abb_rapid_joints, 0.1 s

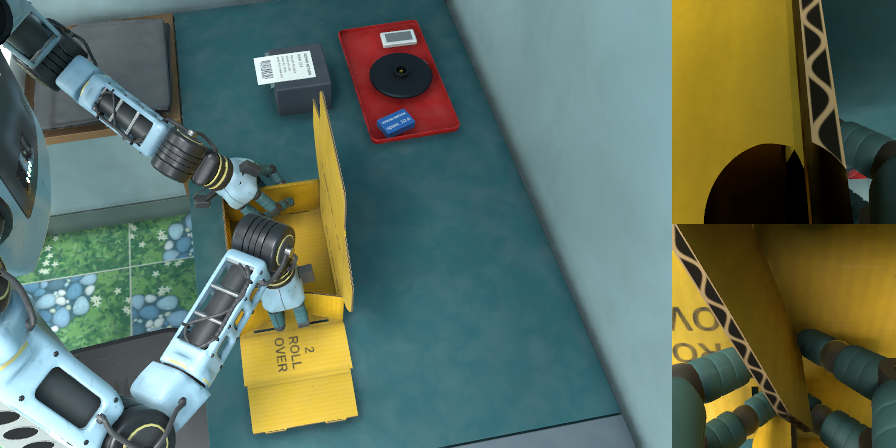R joints 17 24 -48 102 24 -91 -38, 398 -103 21, 11 1 -99, 6 100 1, 0, tips 18 -2 124, 19 14 129, -19 7 126, -19 -8 126. L joints 3 31 -53 113 -15 -66 -33, 426 103 40, 66 -3 -75, 10 99 4, 8, tips 19 11 129, 19 -12 128, -19 -10 129, -19 12 130. Torso joints 773. Base. Camera 346 -615 1022, 14 54 -83, 97 -26 -1
T_ROB_R: MoveAbsJ [16.8,23.6,-48.3,102.0,23.6,-90.7,-37.6], vmax, fine, tool0;
T_ROB_R: g_MoveTo 0.0;
T_ROB_R: Set_thumb [18.4,-1.5,124.1];
T_ROB_R: Set_index [18.6,14.0,129.3];
T_ROB_R: Set_middle [-18.6,6.8,125.8];
T_ROB_R: Set_ring [-18.6,-8.3,125.9];
T_ROB_L: MoveAbsJ [3.2,30.6,-52.9,112.8,-15.1,-66.2,-32.6], vmax, fine, tool0;
T_ROB_L: g_MoveTo 7.6;
T_ROB_L: Set_thumb [18.7,11.4,129.1];
T_ROB_L: Set_index [18.6,-12.4,128.3];
T_ROB_L: Set_middle [-18.6,-10.5,129.0];
T_ROB_L: Set_ring [-18.6,11.6,129.8];
Set_torso [772.7];
Set_base [0.0,0.0,0.0];

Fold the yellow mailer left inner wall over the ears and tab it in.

T_ROB_R: MoveAbsJ [16.9,23.4,-48.5,101.5,23.6,-90.6,-37.7], vmax, fine, tool0;
T_ROB_R: Set_thumb [18.5,4.7,120.7];
T_ROB_R: Set_index [18.6,6.3,126.9];
T_ROB_R: Set_middle [-18.6,-1.7,120.7];
T_ROB_R: Set_ring [-18.6,4.3,119.4];
T_ROB_L: MoveAbsJ [2.7,29.9,-53.4,110.8,-17.9,-64.5,-30.9], vmax, fine, tool0;
T_ROB_L: g_MoveTo 6.2;
T_ROB_L: Set_thumb [18.7,10.6,128.7];
T_ROB_L: Set_index [18.6,-10.6,128.2];
T_ROB_L: Set_middle [-18.6,-6.3,127.3];
T_ROB_L: Set_ring [-18.6,5.3,127.5];
Set_base [0.0,-0.1,0.0];
